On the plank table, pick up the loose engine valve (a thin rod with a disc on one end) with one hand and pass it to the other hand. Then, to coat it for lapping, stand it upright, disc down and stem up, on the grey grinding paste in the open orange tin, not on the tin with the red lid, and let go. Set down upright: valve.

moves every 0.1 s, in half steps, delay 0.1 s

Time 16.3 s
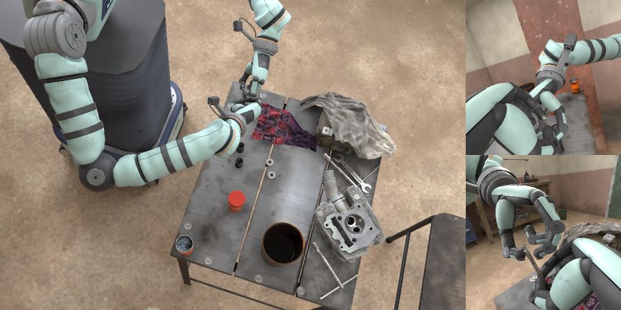C567 R524770400484564575598500521000t515531591i516544592m505537557e438751341 L523761400454580461478533592005t514474590i515449592m505463562e517752506

Lt500496500i501505500
Li501505500
Lt500497500i500504499
Lt500500499i500502499
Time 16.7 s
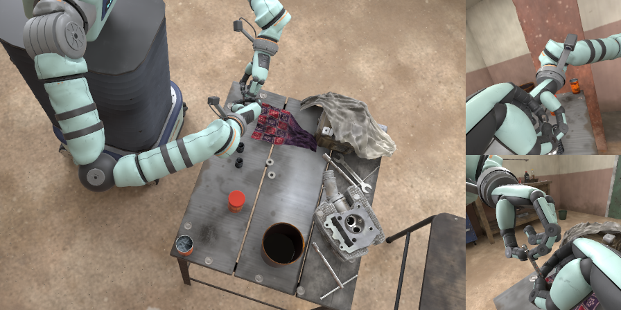C567 R524770400484564575598500521000t515531591i516544592m505537557e438751341 L523761400454580461478533592000t515470591i516455592m505463562e517752506

Lt501498497i501503497m500500498
Lt501497498m500500497
Lt501496498i501504498
Lm500500497
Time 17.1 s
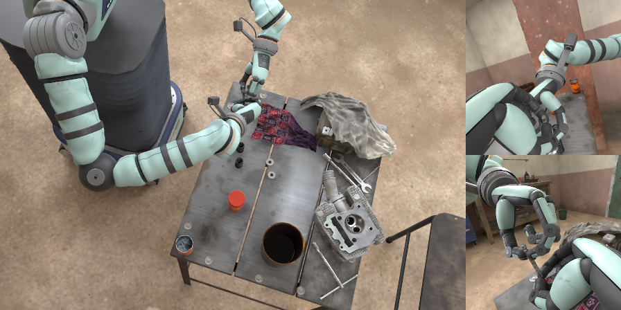C567 R524770400484564575598500521000t515531591i516544592m505537557e438751341 L523761400454580461478533592000t515470590i516456591m505463561e517752506

hold
Lm500500497
hold
Ri500498499
Rt500501500i500499500 Lm500500498
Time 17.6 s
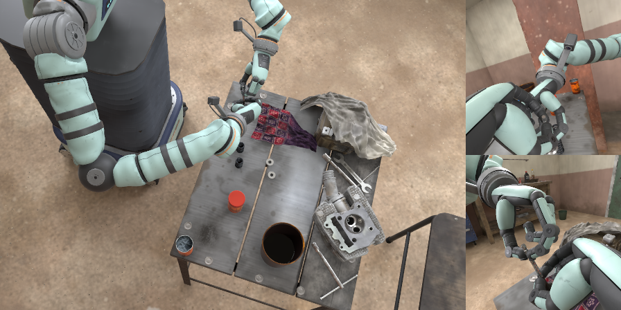C567 R524770400484564575598500521000t515531591i516544592m505537557e438751341 L523761400454580461478533592000t515470590i517456592m505463556e517752506

Rt500499500i500501500
Rt500498500i500501500
Rt500498500i500502500
Rt500497500i500503500
